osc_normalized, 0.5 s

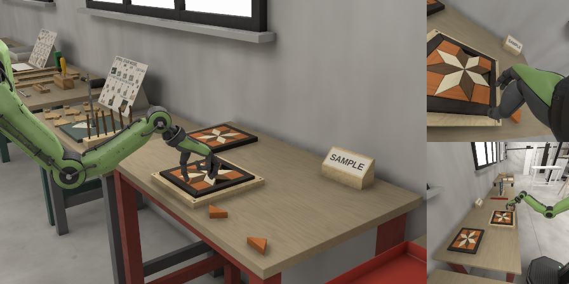R 638 -175 77, 2 -4 -100, 100 0 2, 58, tips 15 10 124, 24 83 125, 6 83 125, -10 40 66. Base. Camera 380 -1517 683, 21 92 -34, 97 -24 -4

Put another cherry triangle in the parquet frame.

[0.102, -0.548, -0.027, 0.089, -0.005, -0.525, -0.21, 0.000, 0.000, 0.000, 0.000, 0.000, 0.000, 0.000, 0.000, 0.000, 0.000, 0.000, 0.000, 0.000, 0.000, 0.000]
